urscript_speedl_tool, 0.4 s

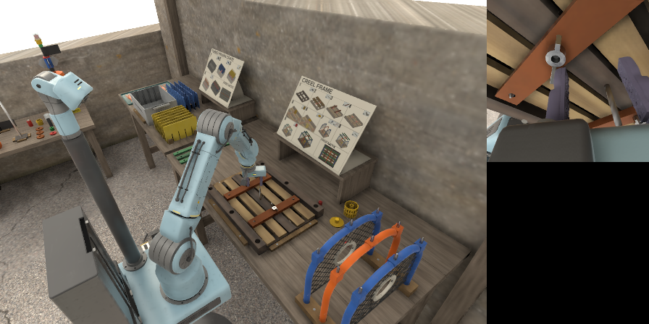R -41 882 1015, -1 100 0, 100 1 1, 49. Base. Camera 950, -5 60 80, 100 8 0

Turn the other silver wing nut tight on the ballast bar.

speedl(in_tool([0.073, -0.031, 0.003, -0.01, 0.01, 0.42]), a=5)
rq_move(82)
set_base([0.000, 0.000, 0.000])
